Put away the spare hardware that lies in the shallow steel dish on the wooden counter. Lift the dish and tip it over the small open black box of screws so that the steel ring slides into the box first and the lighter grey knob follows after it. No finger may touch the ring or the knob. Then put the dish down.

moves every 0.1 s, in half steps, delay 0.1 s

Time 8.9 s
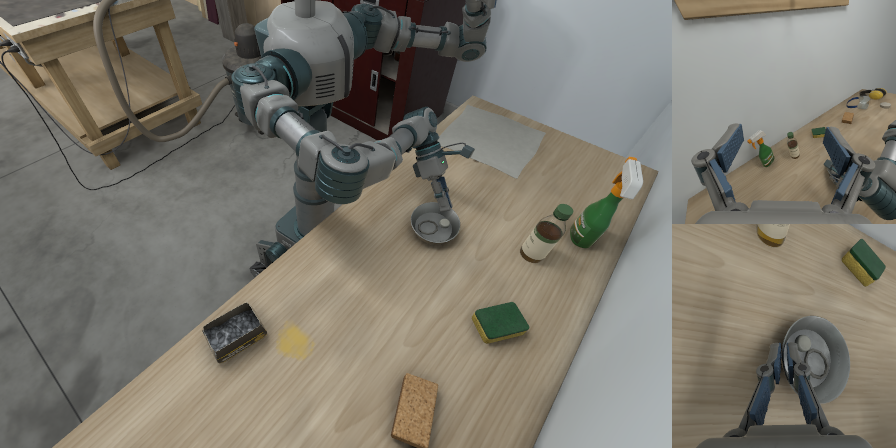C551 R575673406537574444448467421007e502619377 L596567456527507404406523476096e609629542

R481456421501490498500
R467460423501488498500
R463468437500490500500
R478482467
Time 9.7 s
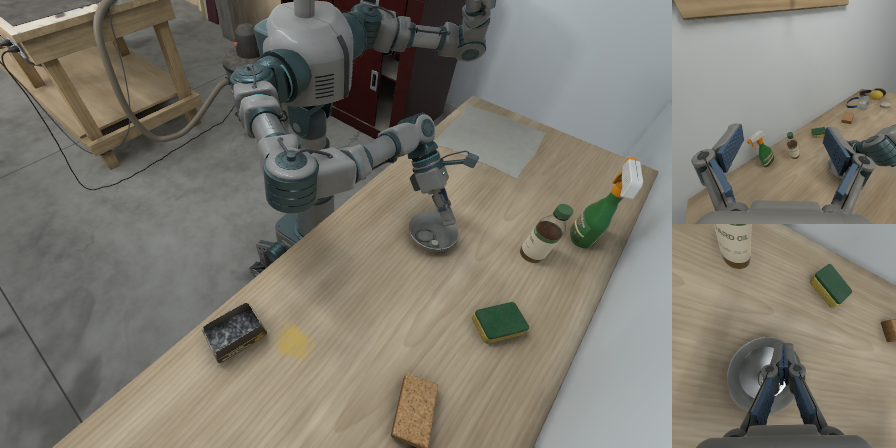C551 R570662385543575449456468416000e482613366 L596567456527507404406524476096e609629543

R502500488516470500507
R505502484522460497509
R505502478527454498500
R506502477527450498509
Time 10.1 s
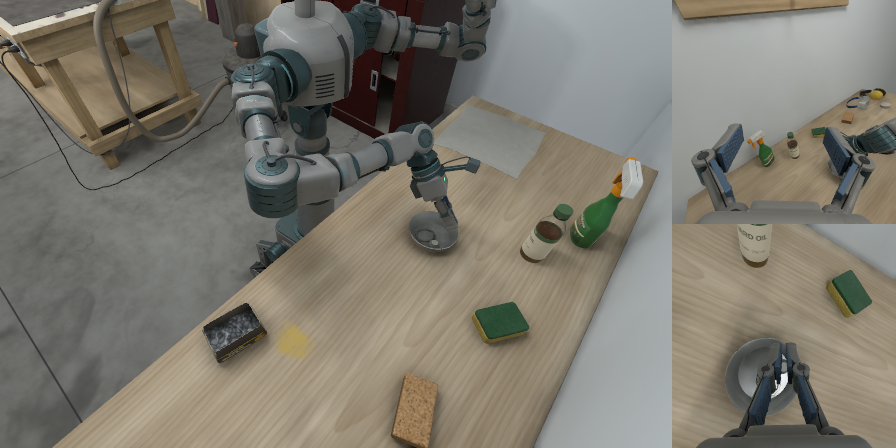C551 R571662383551579467474478406004e472614363 L596567456527507404406523476096e609629543

R506502477528450497500
R506502477528450497505
R506500477528452497500
R506500479525452497503
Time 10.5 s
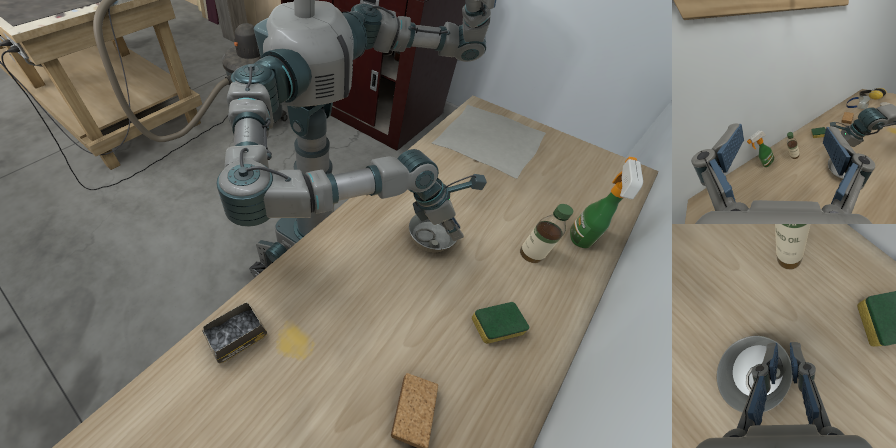C551 R572663377557582504510498401019e462617362 L595567456527507404406524476096e609629543

R504502482525452497500
R503502487527450496500
R503504490528450497500
R504504495527450498500
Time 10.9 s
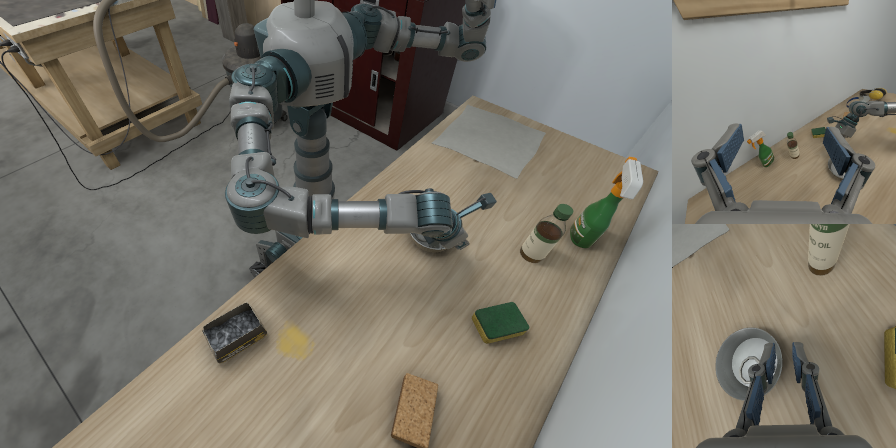C551 R574664372551576539544516411022e466624363 L595567455527507404406524476096e609629543

R503504500525452497500
R500504503522456497500
R499504504517466498500
R498504506511476499500
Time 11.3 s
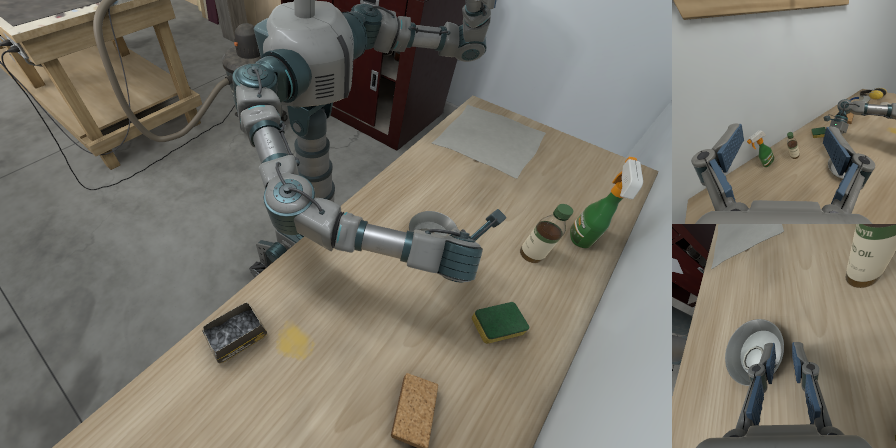C551 R574666371533565568571530437022e483629367 L596567455527507404406524476096e609629543

R496500505506488499500
R498498503
hold
hold
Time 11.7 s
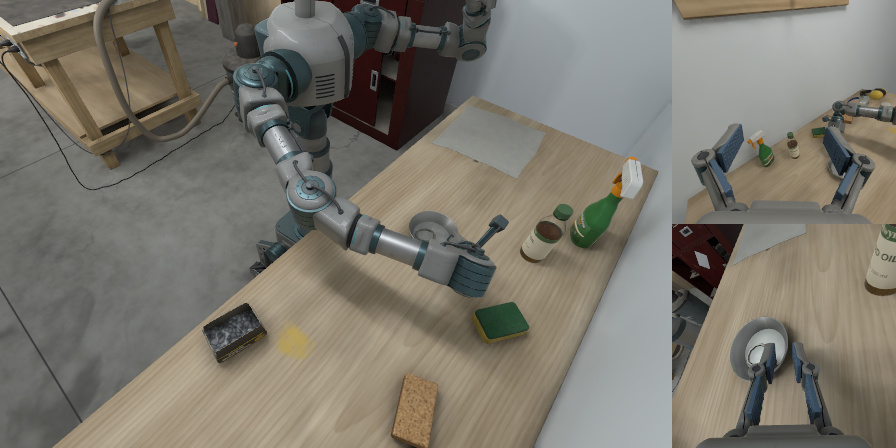C551 R574667372526560575578533447022e490630371 L596567456527507404406524476096e609629543

hold
hold
R498496503
R498496506
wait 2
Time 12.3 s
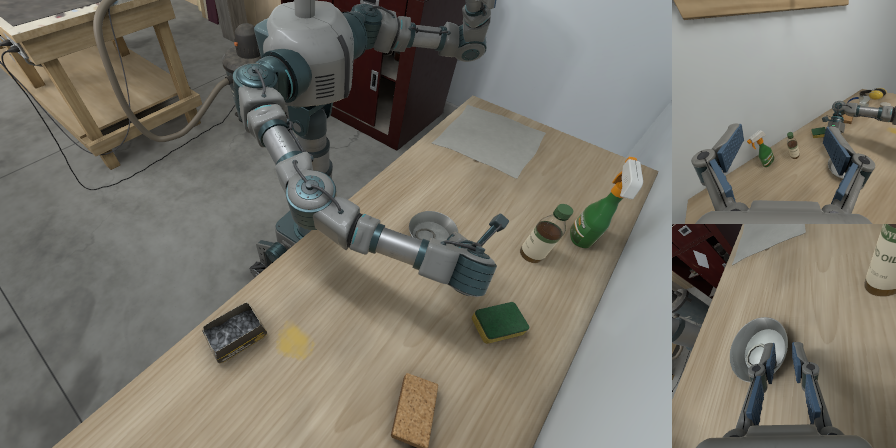C551 R575667372526561575578533447022e490630370 L596567456527507404406524476096e609629543

hold
R500508516
R503520528500498500500
R507532536
R509536537
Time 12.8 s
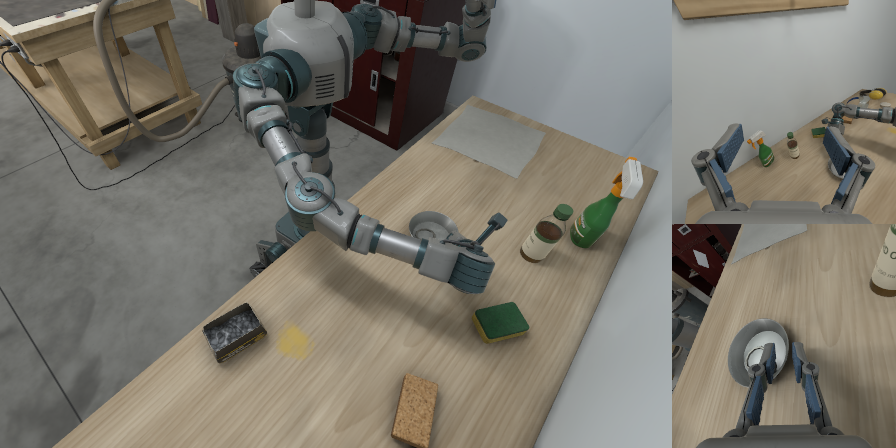C551 R575669375525561575578533447022e489632371 L596567456527507404406524476096e609629543

R506532531
R504522524
R502514517
R501506511
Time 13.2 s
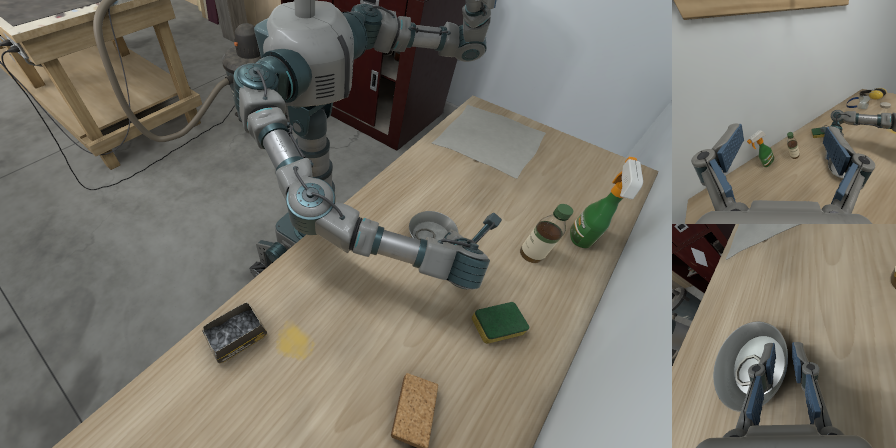C551 R577677381525561575578533448022e489636371 L596567456527507404406524476096e609629543

R498502506
hold
hold
R499496502500500500478
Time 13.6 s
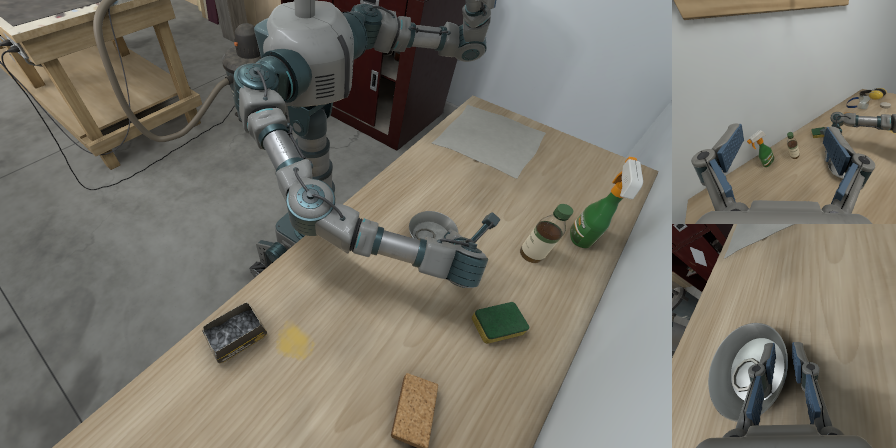C551 R577678382525561575578533447022e489637371 L596567456527507404406524476096e609629543

hold
hold
hold
hold
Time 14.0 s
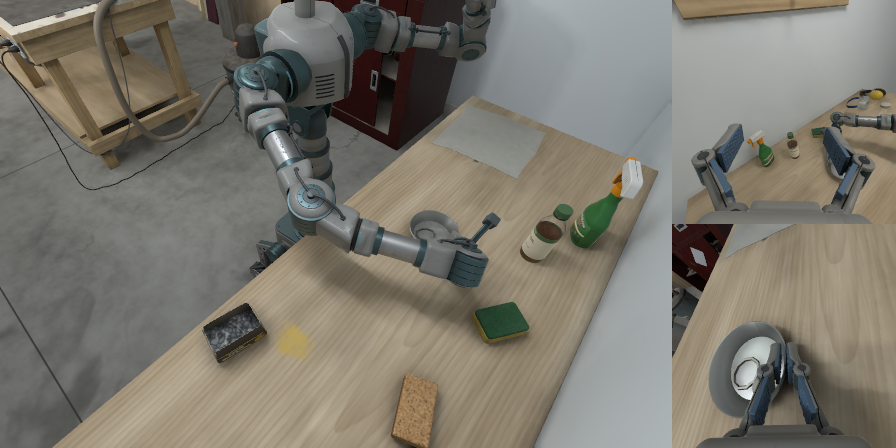C551 R578678382525561575578533448006e489636371 L596567456527507404406524476096e609629543

hold
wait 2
R496492502
R494486501
R491476498500502500500
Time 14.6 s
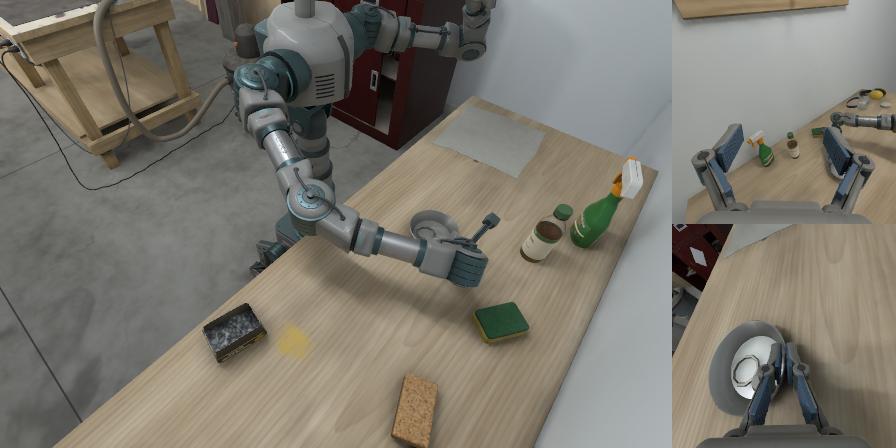C551 R577678382525561575578533447005e489636371 L596567456527507404406524476096e609629543

R482468493500506500500e480482487
R465460480498516499500
R446454468498524499500
R430458460500530500500
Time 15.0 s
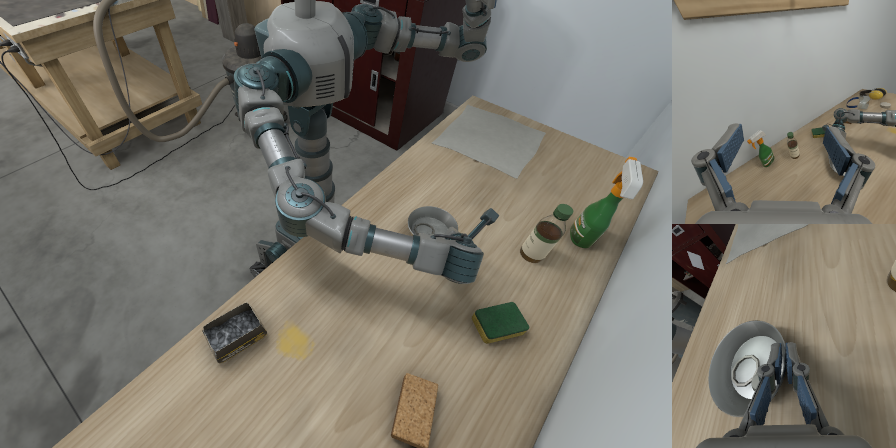C551 R574672380530561573575532443005e482633368 L596567456527507404406523476096e609629542

R422464456500532500500
R420470456500532500500
R418474455500530500500
R418478458502528501500
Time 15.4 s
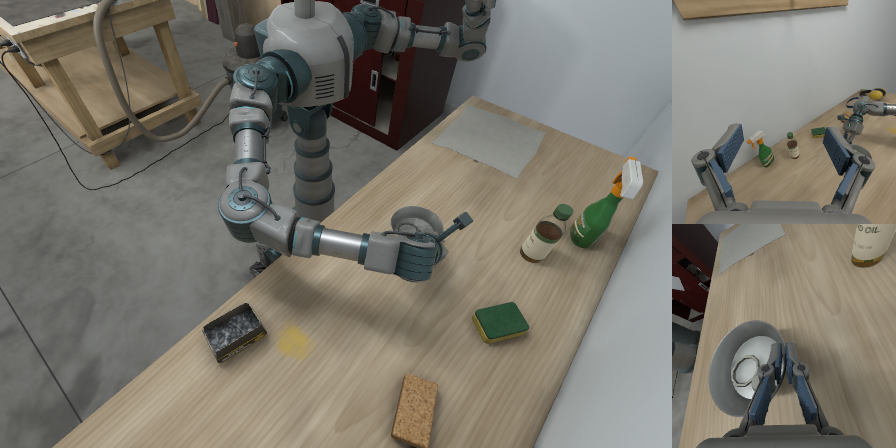C551 R558665371546562563560531426005e457629362 L595567455527507404406524476096e609629542

R418478458502526501500
R420480459499524502500
R419482461497522500500
R419484461496522502500
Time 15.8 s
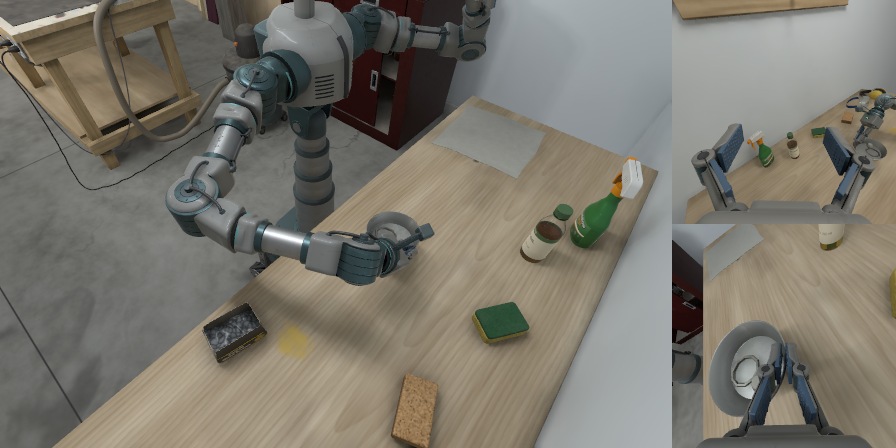C551 R543661362557562554545532417005e435626364 L595567455527507404406524476096e609629542

R417484460496522502500
R417484460495520503500
R417484462495520503500
R417484462493520505500
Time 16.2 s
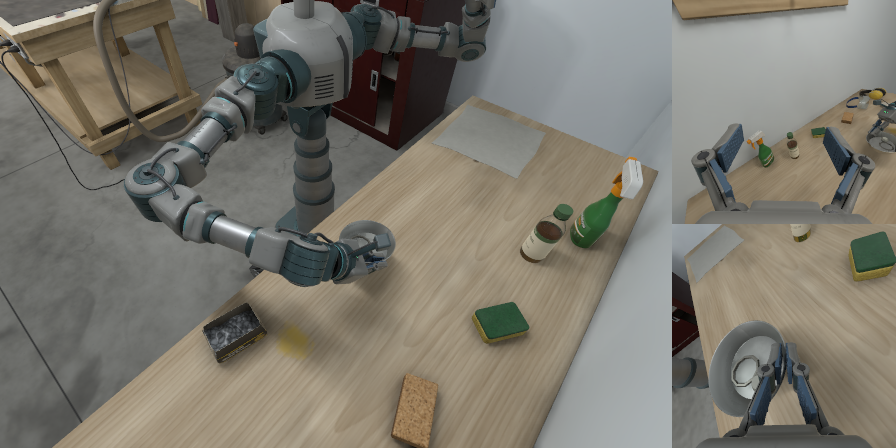C551 R525658352565564542530529409005e417621370 L595567455527507404406524476096e609629542

R416484461493520505500
R416486461493518505500
R417488462492518507500
R416488461492520507500
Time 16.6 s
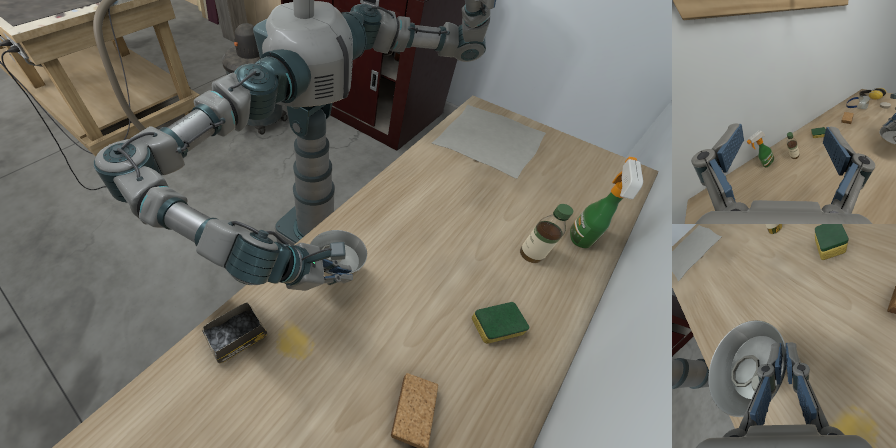C551 R504656342568568527513525404005e404617377 L595567455527507404406524476096e609629543

R415488463492520507500e458492533
R415488463493518505500e463496534
R415488463495518506500e468492531
R415492463494520508500e473488527
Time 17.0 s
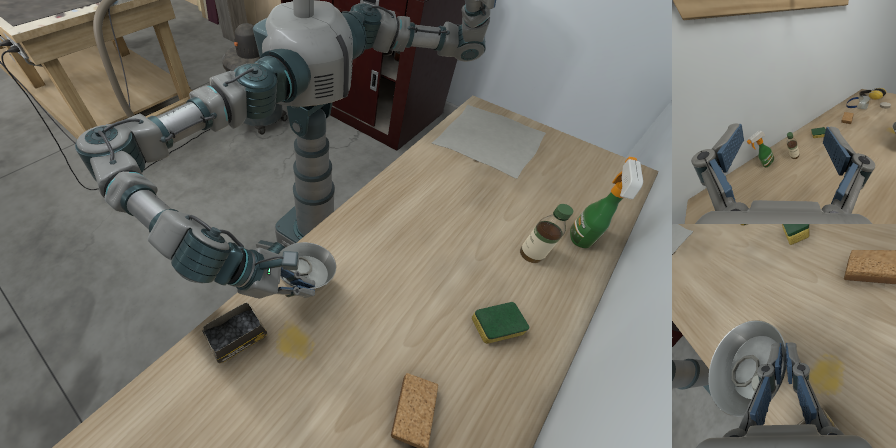C551 R486654333568572513498519402005e394614385 L595566455527507404406524476096e609629543

R416490464494520508500e477488525
R415492466494518508500
R415490463494518508500
R415490463494520508500
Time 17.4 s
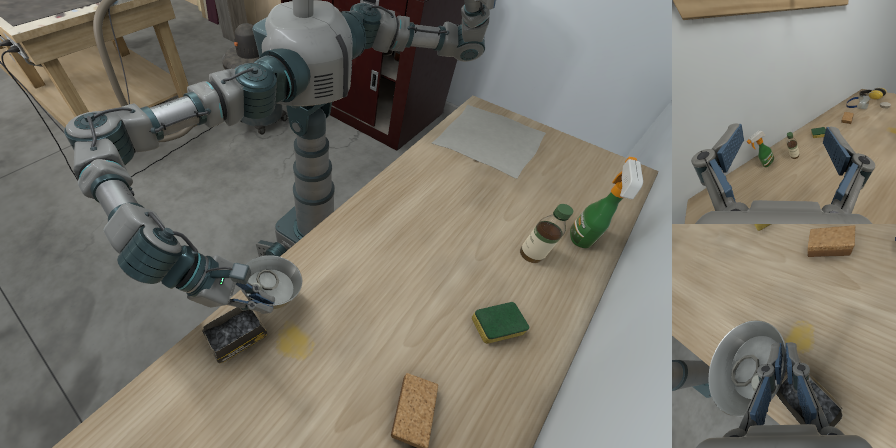C551 R467653324565576500483515403005e388611392 L595567455527507404406524476096e609629543

R413492464495520509500
R413492464495520509500
R413494464495522509500
R413494464494522508500
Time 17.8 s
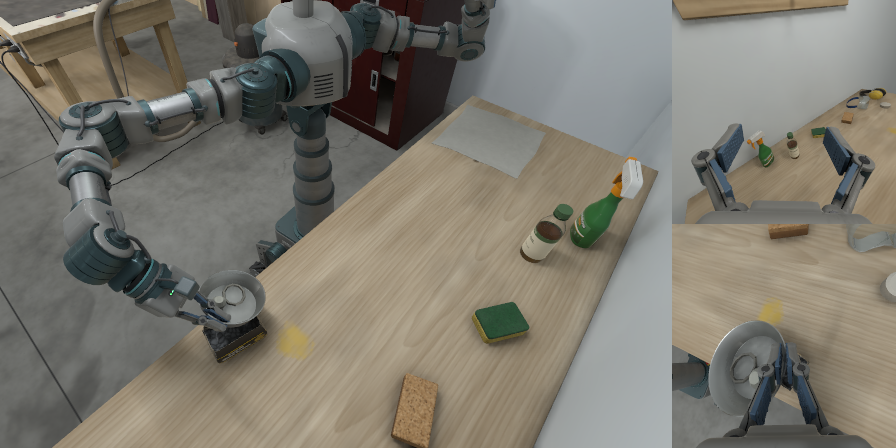C551 R448652316560579488468510406005e385609396 L595567455527507404406524476096e609629543

R412494466493522509500
R411494467491524508500e492498514
R415492468488524508500e490502515
R424492473487522507500
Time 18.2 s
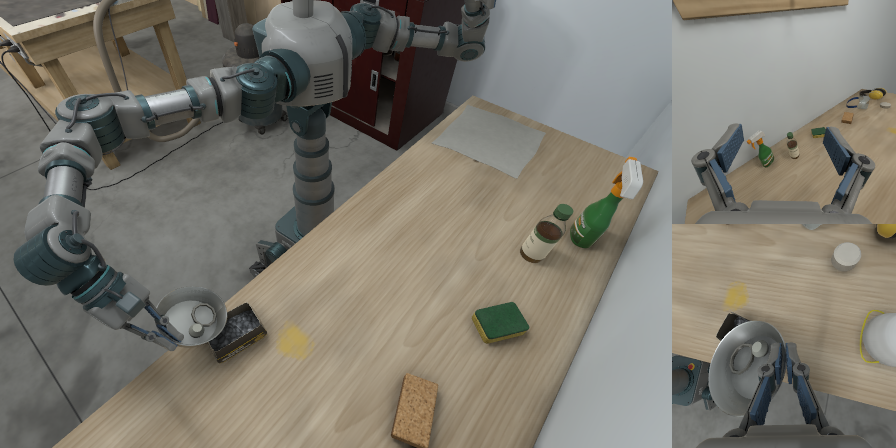C551 R429651307552582475453503412005e383607400 L595567455527507404406524476096e609629543

R439494480488518506500
R454496487493514505500
R471496492496510505500
R487496497498506503500
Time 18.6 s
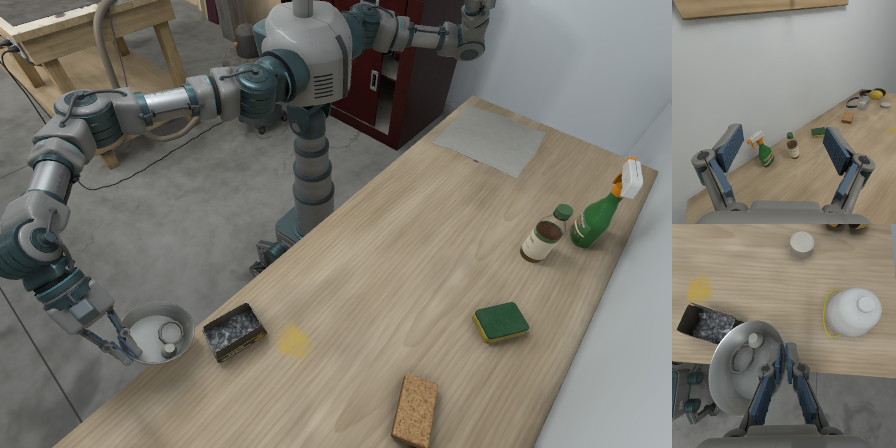C551 R416651302544581462441494419005e381607403 L595567455527507404406524476096e609629543

R496494502
R499494504
hold
hold
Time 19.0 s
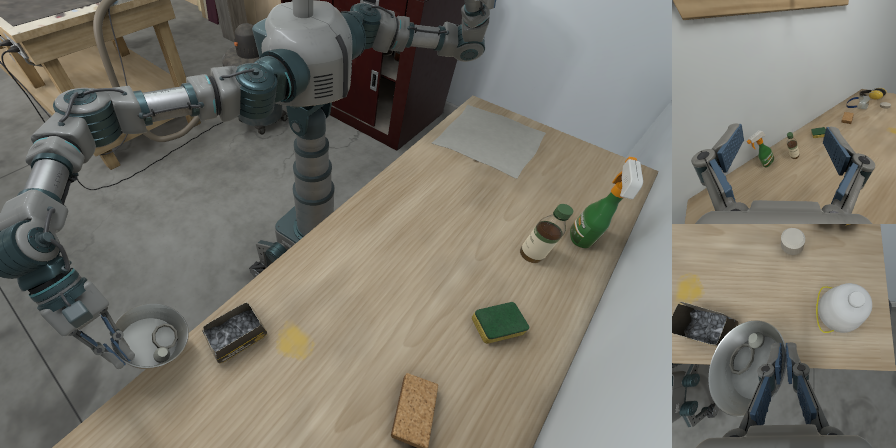C551 R414651301541582460439492421005e381606403 L595567455527507404406524476096e609629543

hold
R502496504
hold
R502494504
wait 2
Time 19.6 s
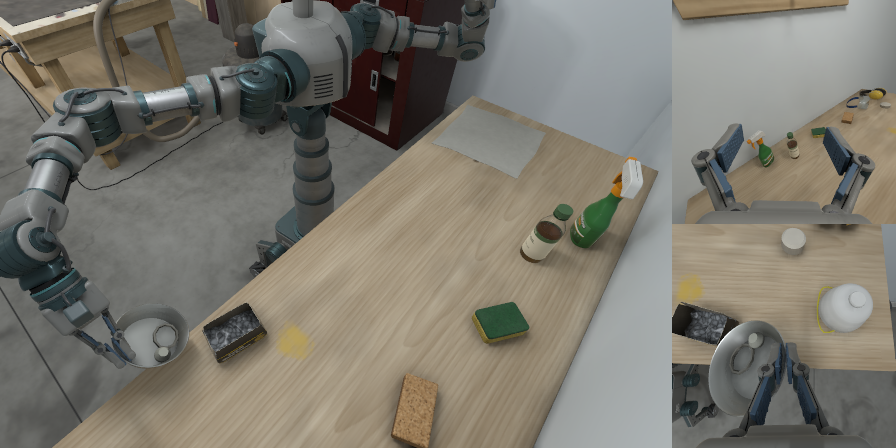C551 R414651301541582460439492421005e381606403 L595567455527507404406524476096e609629543

hold
R498498503501500493500
R494500501503500487500
R492502501505500478500
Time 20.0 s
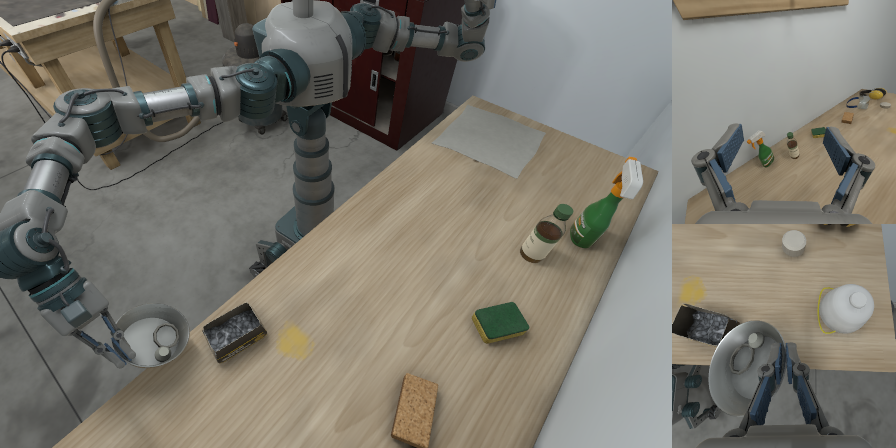C551 R414651301544580460439494421005e381607403 L595567455527507404406524476096e609629543

R490504500507500472500
R489506501506498469500
R489506501506498469500
R489506501505498468500
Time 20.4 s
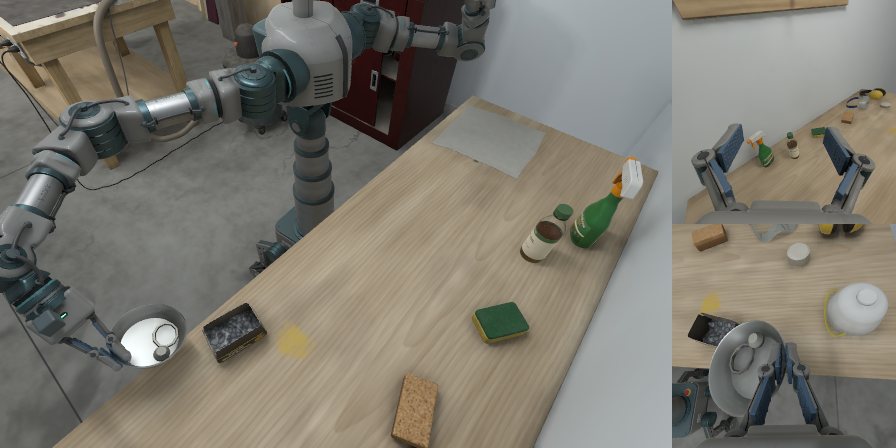C551 R412653301560571464440511421005e381612401 L595567455527507404406524476096e609629543

R492506501505498468500
R492506501506500469500
R493506499507500472500
R494504501505498478500
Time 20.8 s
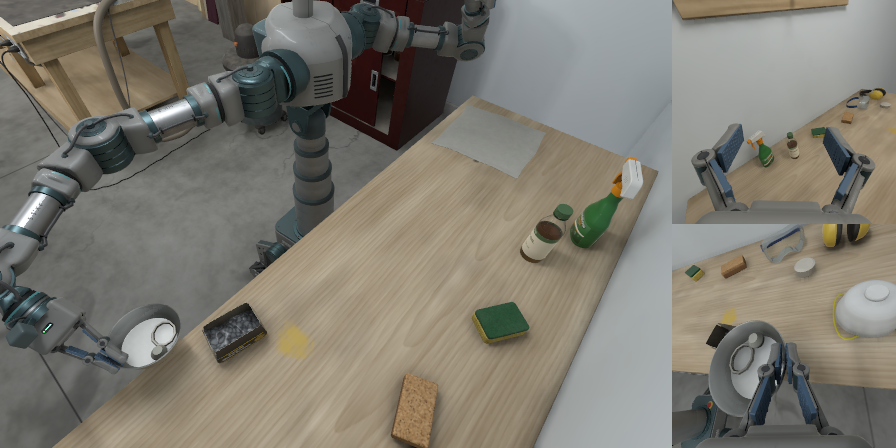C551 R410656300576557468445528421005e384618397 L595567455527507404406524476096e609629543

R498502503503498487500
R499498504502500494500
hold
hold
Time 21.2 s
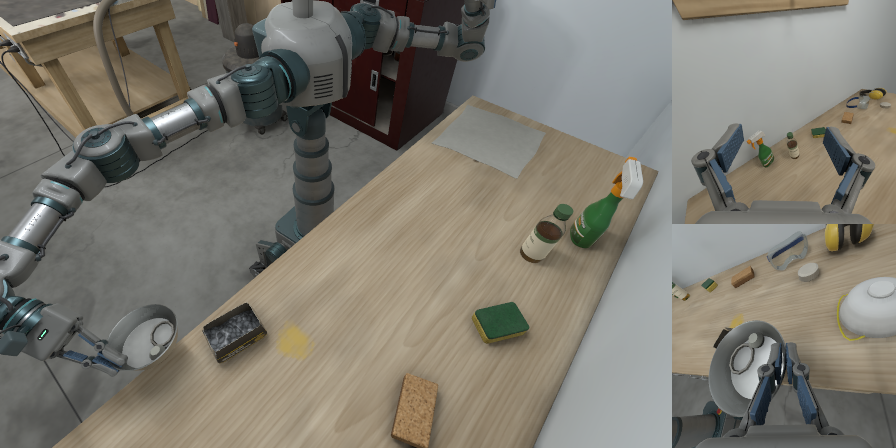C551 R409657300581551470449535421005e387621394 L595567455527507404406524476096e609629543

hold
R499496504499500494500
R499498504497500490500
R499498504498500493500
hold
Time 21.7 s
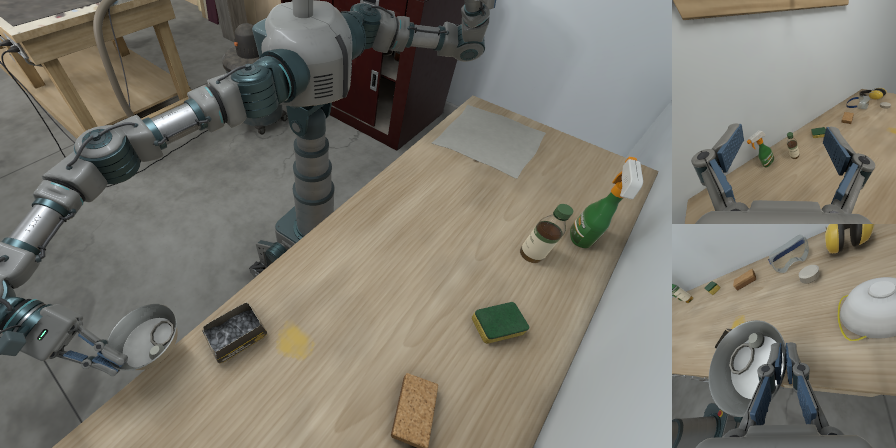C551 R409657300582547469450536421005e387622393 L595567455527507404406524476096e609629543

hold
hold
R499496504498500493500
R498496503496500489500
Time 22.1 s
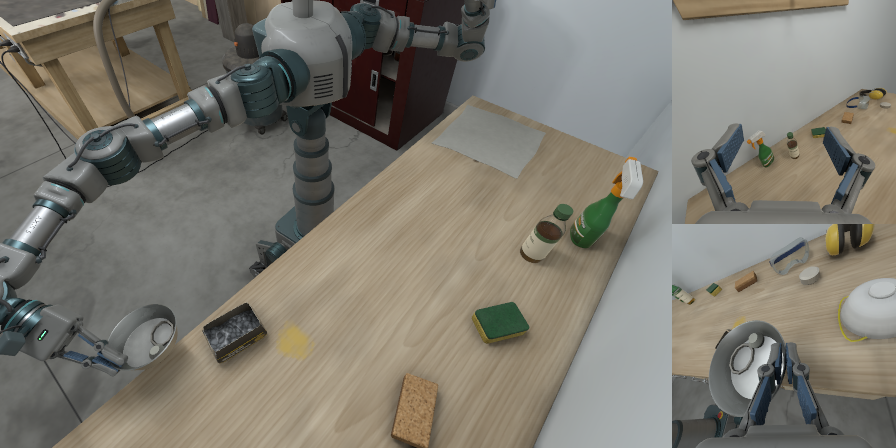C551 R409657300583546469450536421005e387622393 L595567455527507404406524476096e609629543

R498496503496500492500
hold
R501496506
hold
hold
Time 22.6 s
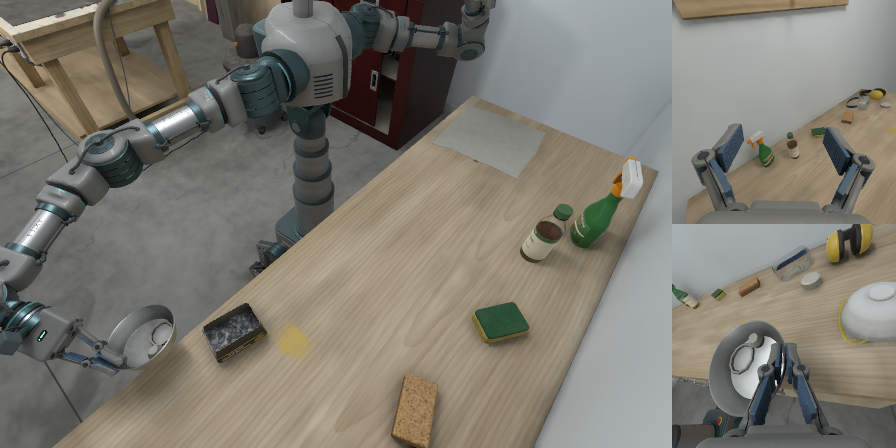C551 R408657300585542468452537420005e387624393 L595567455527507404406524476096e609629543

hold
R499498504501500493500
R499498504497500488500
R499496504497500490500
hold
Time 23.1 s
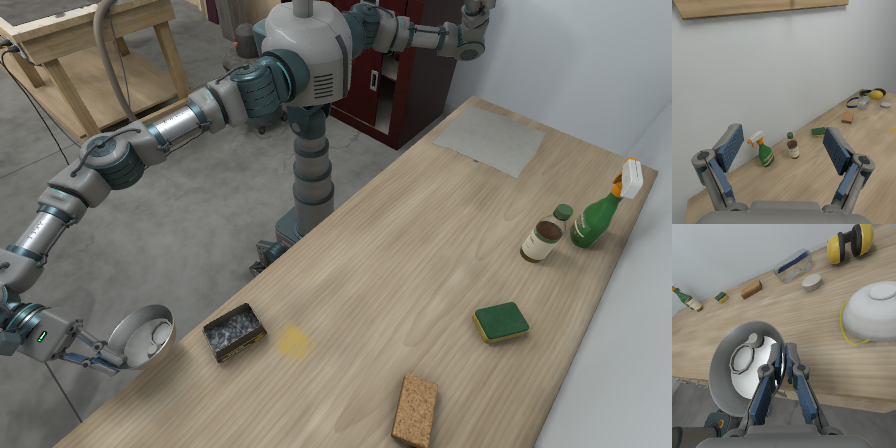C551 R408658300587538468454538420005e388625392 L595567455527507404406524476096e609629543

hold
hold
hold
R501498506498500493500
R501498506496500489500
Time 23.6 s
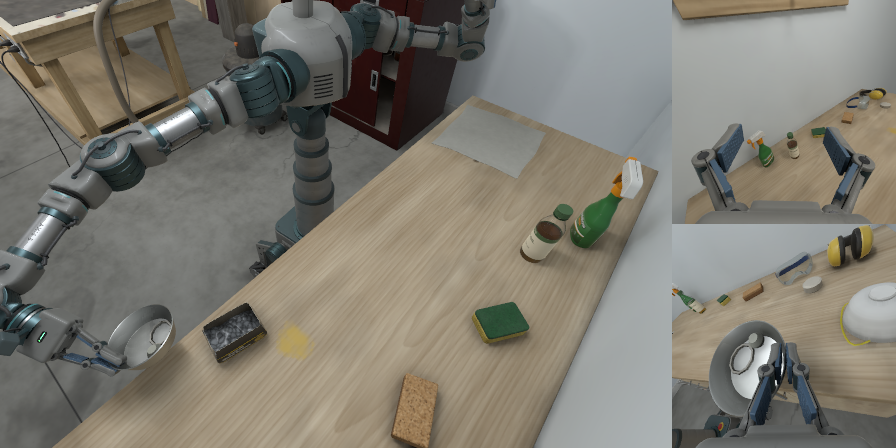C551 R408658300587536468454539420005e388625392 L595567455527507404406524476096e609629543

R499496504497500490500
R499496504500500497500
hold
hold
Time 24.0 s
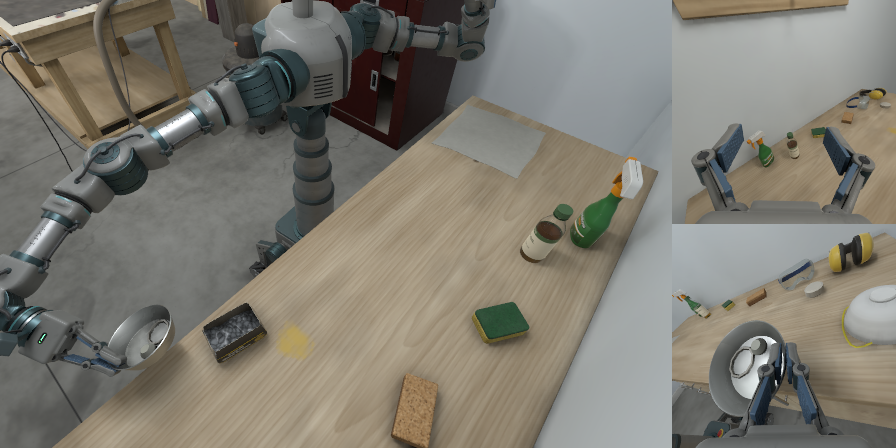C551 R408658300589531467457540419005e389627391 L595567455527507404406524476096e609629543

hold
hold
R501494506
R502494507
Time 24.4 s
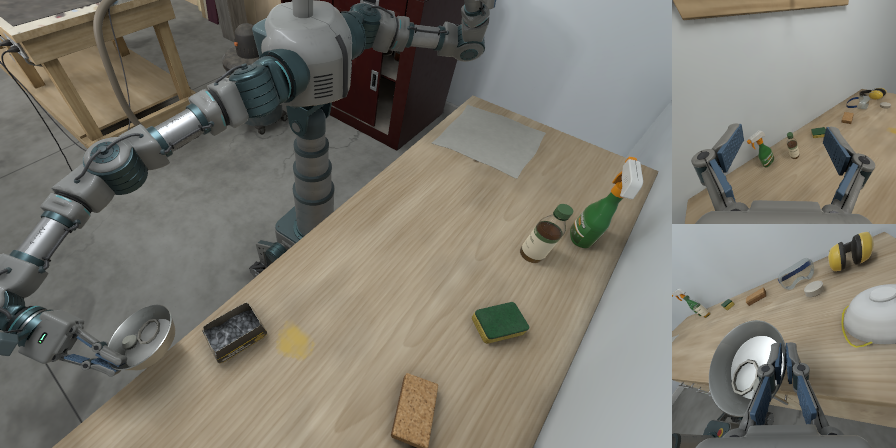C551 R408658300589531467456540419005e389627391 L595567455527507404406524476096e609629543

hold
R501494506
hold
hold
R502492504499500507500
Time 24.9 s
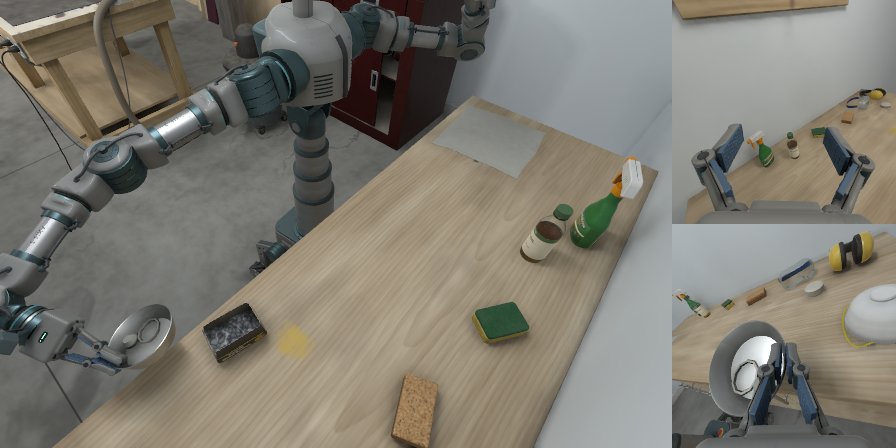C551 R408658300589531467456540419005e389627392 L595567455527507404406524476096e609629543

R503490505499500514500
R508486506499502524500
R511482506497504533500
R512480504496502537500
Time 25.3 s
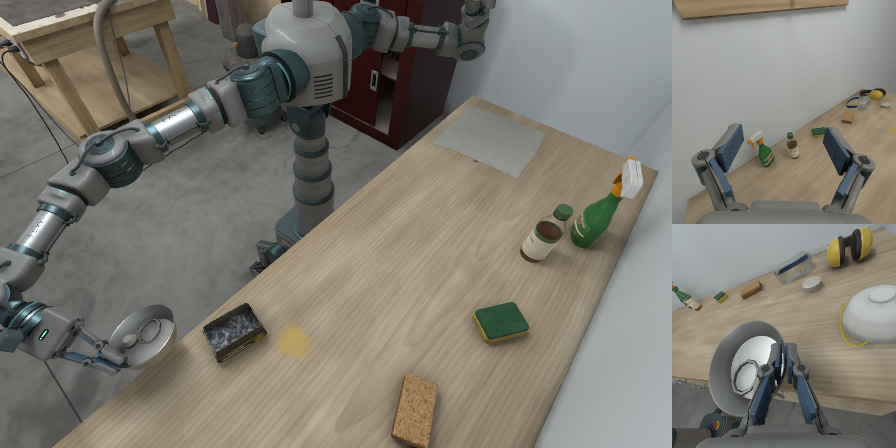C551 R408657300585541467452534419005e386624395 L595567455527507404406524476096e609629543

R512480504497502539500
R515480504497504539500
R515482504496504537500e492468514
R515484504496502537500
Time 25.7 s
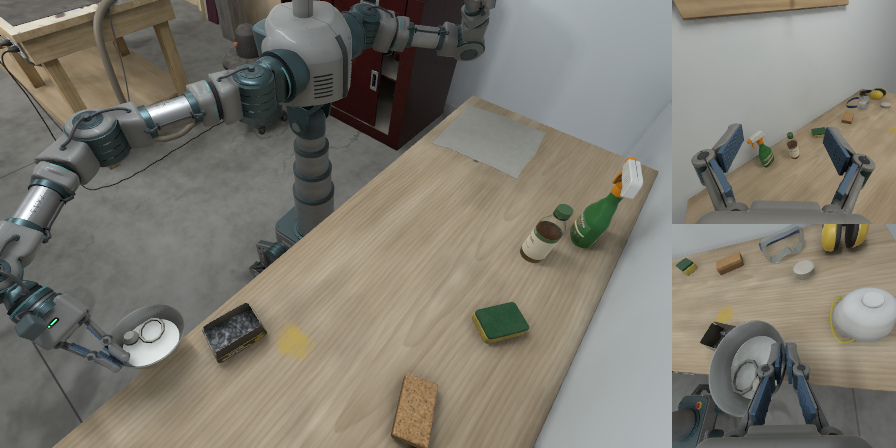C551 R411654301569563464443517420005e382615401 L595567455527507404406524476096e609629543

R515486504497502536500
R513488503498502532500
R512490504499502524500
R508492503499502517500
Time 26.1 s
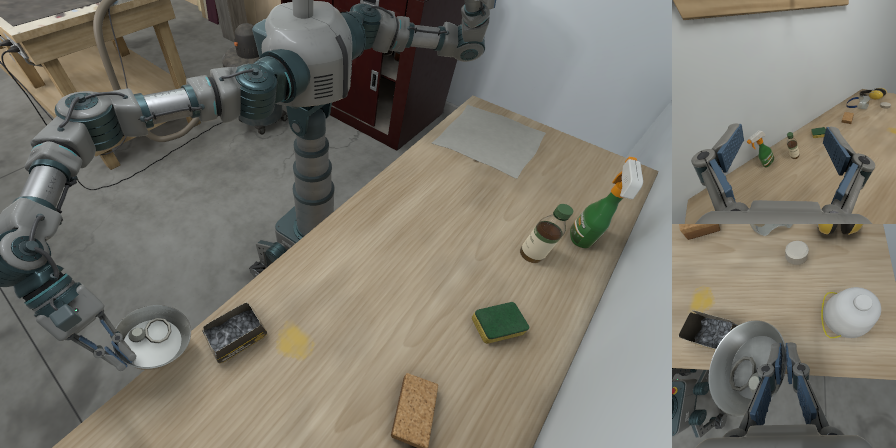C551 R415652301549578461439498421005e381607402 L595567455527507404406524476096e609629543

R505494504498500512500
hold
hold
R498496503500500500500
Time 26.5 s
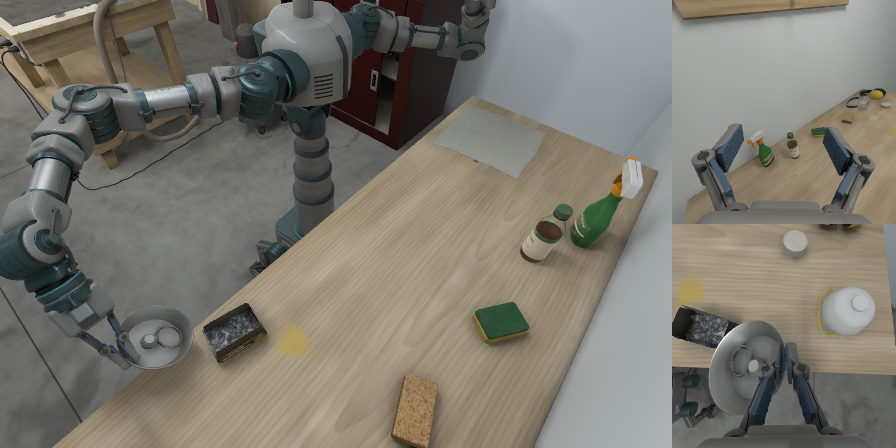C551 R416651301541582460439492421005e382604402 L595567455527507404406524476096e609629543

hold
R500494503
hold
R498496503497506498500
R496494502491516495500
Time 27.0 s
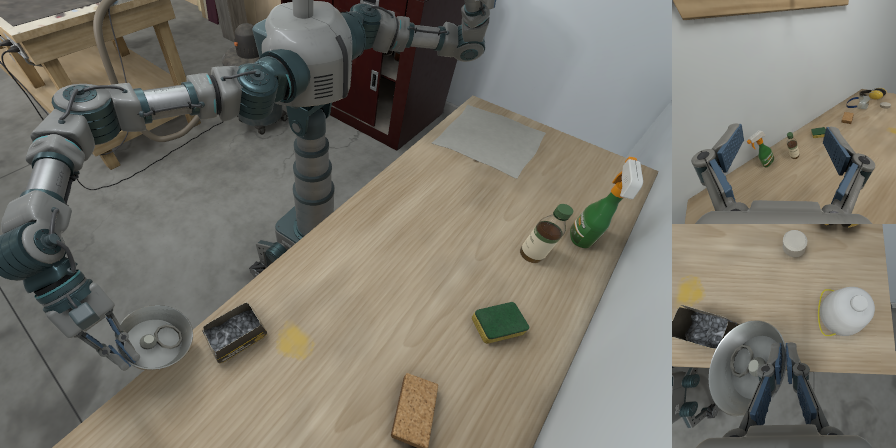C551 R416651301541582460439492421005e382604402 L595567455527507404406524476096e609629543

R496480505480518515500
R504462508470510550500
R523452516466502575500e525396517
R572452534467498576500e540406498
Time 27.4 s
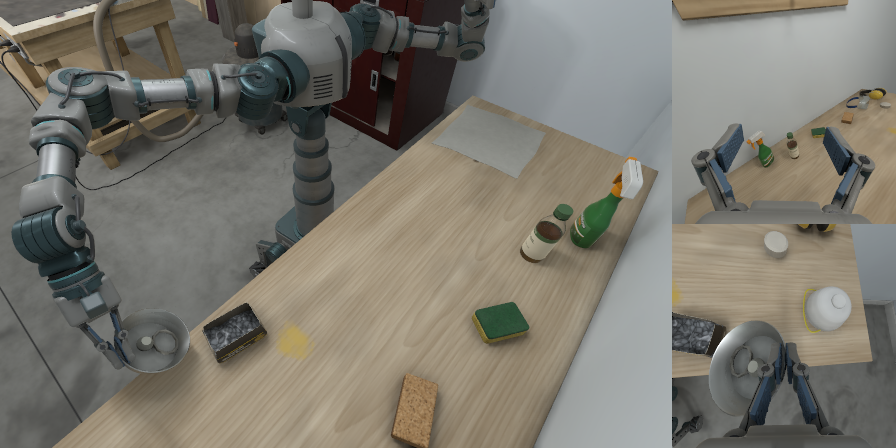C551 R415648301524580445435471430005e381595408 L595566455527507404406524476096e609629543

R617460552469498568500e547432476
R638468558471498562500e553470443
R623478552469498565500
R587492538464500574500
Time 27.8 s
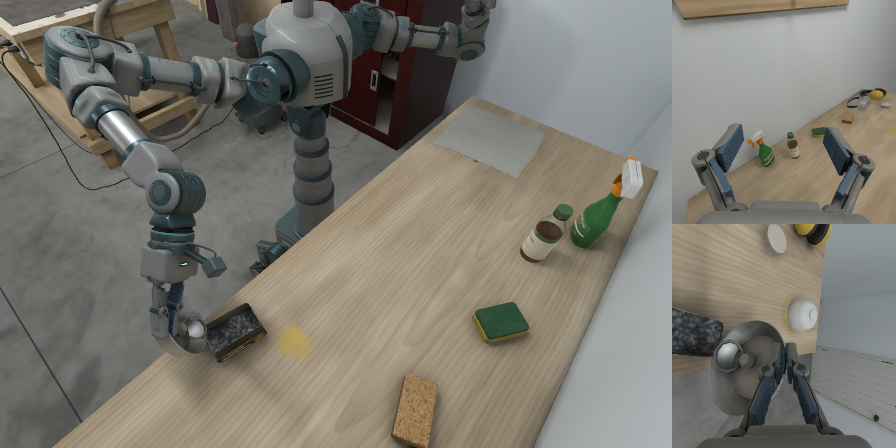C551 R438640311485568428464428441005e391579403 L596567456527507404406524475096e609629543

R558508526462500577500
R532512515473500553500
hold
R493496505
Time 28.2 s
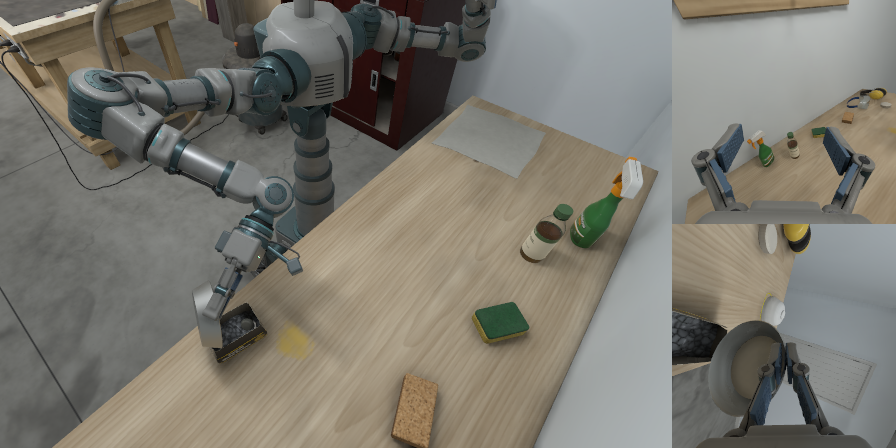C551 R452642317459534415505408461005e404588384 L596567455527507404406524476096e609629542

hold
hold
R500496503499502502500
R503496502501500498500
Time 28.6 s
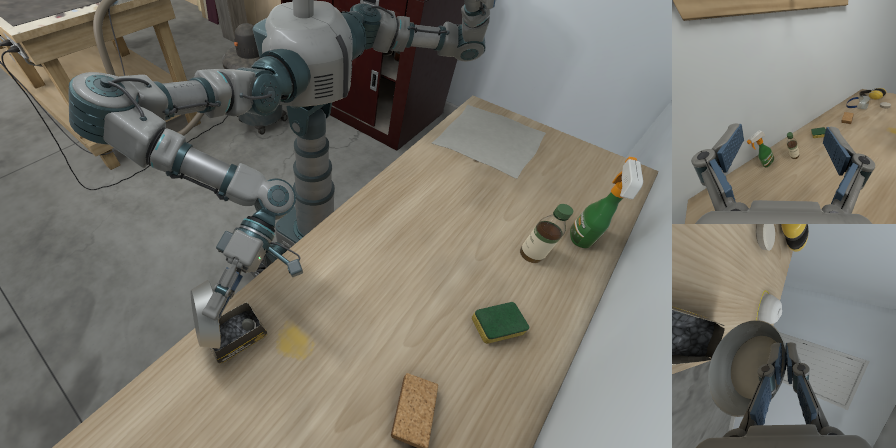C551 R452641317459533415506408461005e405588383 L595566455527507404406524476096e609629543

R508492509506500489500
R519486521511500476500
R541482538517498460500
R564484551523498449500
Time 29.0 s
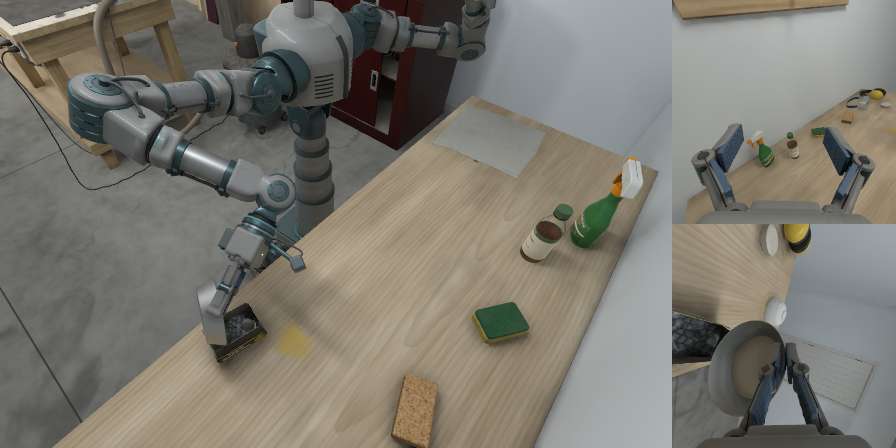C551 R454641318462540417498410457005e403588384 L595567455527507404406524476096e609629543

R582492560524496447500
R594500565524494450500
R595506568523494452500
R595510568522494456500
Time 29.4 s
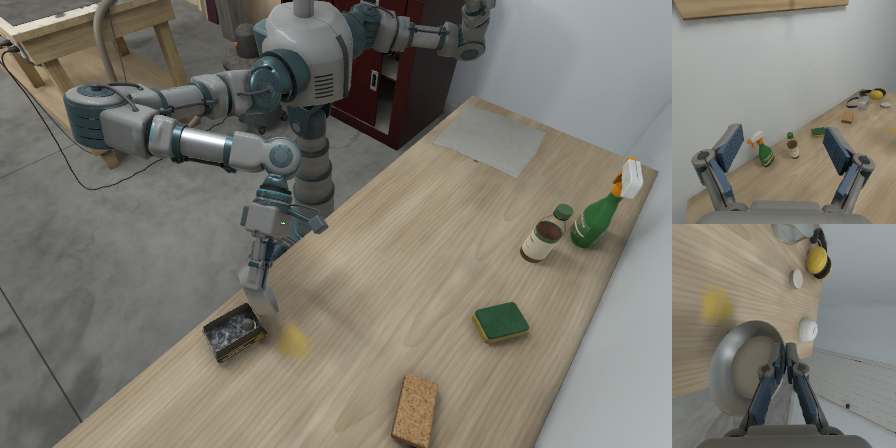C551 R471639331484564425468425442005e401595384 L595567455527507404406524476096e609629543

R594514565521492458500
R597518564521492461500
R595520563521494461500e566642455
R595524563520494462500e569622468
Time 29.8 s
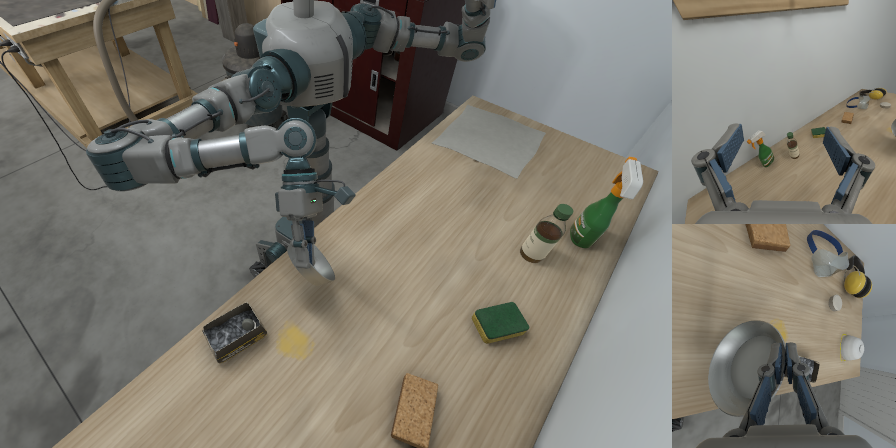C551 R491642344510577437451448430005e408615375 L595567455527507404406524476096e609629543

R595526563520492462500e569596481
R596528566521492463500e566584488
R591532565523494462500e555576498
R591534562523494462500
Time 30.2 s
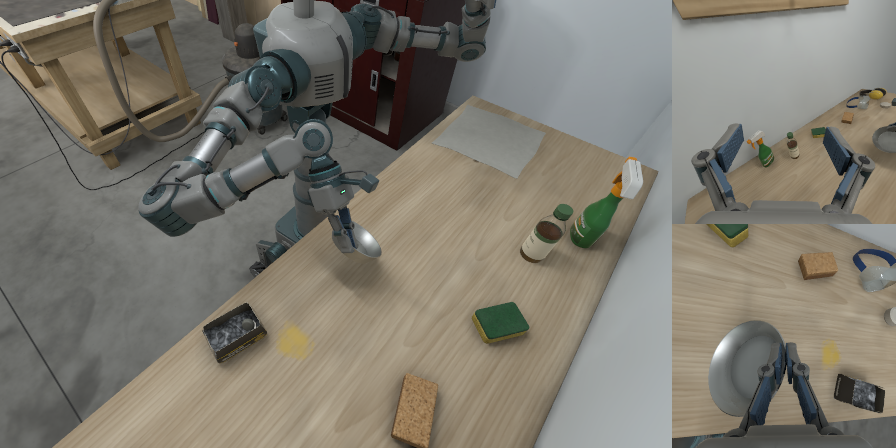C551 R512648358534580450444475421005e422638370 L595567455527507404406524476096e609629543

R592538558524492463500
R589542558526492462500
R589542558524492463500
R586544558522492466500
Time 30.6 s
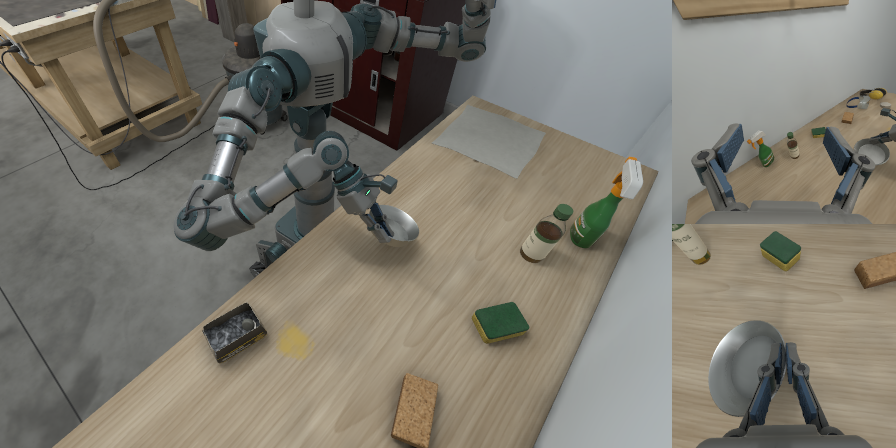C551 R532657370558574467445506417005e432654372 L595567455527507404406524476096e609629542

R585546557520492472500
R577548551515492478500
R566546542508492486500
R548540533
